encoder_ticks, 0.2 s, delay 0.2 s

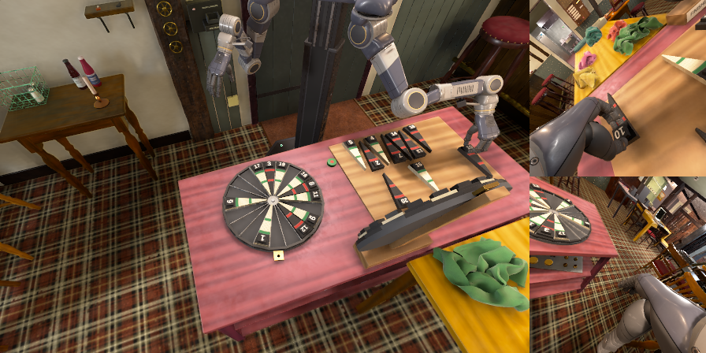R joints 91 22 -69 141 31 -107 5, 335 -266 184, 0 0 -100, 100 0 0, 96, tips 15 -12 123, 21 106 124, 4 106 125, -13 107 122, -28 104 102. L joints 71 58 70 65 -16 -89 -86, 70 730 68, 0 0 -100, -73 -68 0, 20, tips 15 -30 124, 23 -66 125, 6 -65 125, -10 -40 59, -21 -40 54. Torso joints 600. Base. Camera 1085 384 887, -49 -31 -82, -50 87 -3
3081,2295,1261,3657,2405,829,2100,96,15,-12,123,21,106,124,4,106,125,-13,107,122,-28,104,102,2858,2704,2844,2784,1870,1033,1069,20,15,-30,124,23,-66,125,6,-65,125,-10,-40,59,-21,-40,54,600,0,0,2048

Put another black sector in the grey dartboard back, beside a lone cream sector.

3081,2295,1261,3657,2405,829,2100,96,15,-12,123,21,106,124,4,106,125,-13,107,122,-28,104,102,2855,2730,2822,2811,1857,989,1090,5,16,-52,116,22,-54,121,5,-53,121,-10,-41,57,-21,-41,51,600,0,0,2048
